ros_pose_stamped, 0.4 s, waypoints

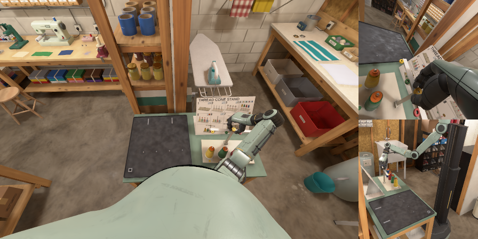R 628 -228 1046, 0 0 -100, 62 78 0, 21, tips 20 35 148, 30 68 147, 8 81 150, -13 51 68. Base. Head 12 54. Camera 101 15 1806, 57 12 -81, 20 -98 0
pose: {position: {x: 0.6276, y: -0.2276, z: 1.0457}, orientation: {x: 0.331, y: 0.944, z: 0.000, w: 0.002}}
gripper: {position: 0.0210}
thumb: {thumb_x: 0.0196, thumb_y: 0.0346, thumb_z: 0.1485}
index: {index_x: 0.0303, index_y: 0.0683, index_z: 0.1474}
middle: {middle_x: 0.0078, middle_y: 0.0811, middle_z: 0.1503}
ring: {ring_x: -0.0134, ring_y: 0.0512, ring_z: 0.0677}
base: {forward: 0.0000, left: 0.0000, turn_left: 0.000}
head: {pan: 0.201, tilt: 0.949}

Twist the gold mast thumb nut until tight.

pose: {position: {x: 0.6280, y: -0.2271, z: 1.0431}, orientation: {x: 0.358, y: 0.934, z: 0.000, w: 0.002}}
gripper: {position: 0.0166}
thumb: {thumb_x: 0.0197, thumb_y: 0.0410, thumb_z: 0.1472}
index: {index_x: 0.0308, index_y: 0.0718, index_z: 0.1494}
middle: {middle_x: 0.0078, middle_y: 0.0768, middle_z: 0.1496}
ring: {ring_x: -0.0133, ring_y: 0.0483, ring_z: 0.0786}
base: {forward: 0.0000, left: 0.0000, turn_left: 0.001}
